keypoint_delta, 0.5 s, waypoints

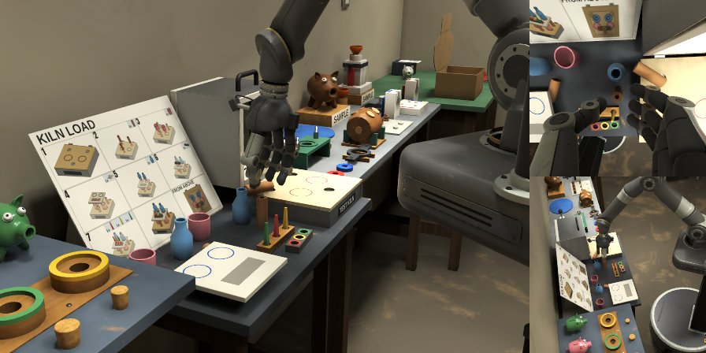R -5 411 1211, -13 99 3, 54 4 84, 36, tips 0 -31 176, 30 29 178, 0 29 178, -30 29 178. Base. Camera 534, 0 32 95, 100 0 0

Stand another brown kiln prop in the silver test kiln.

R503550496486496499498500501t500500500i500499500m500500500r500499500 B500500500
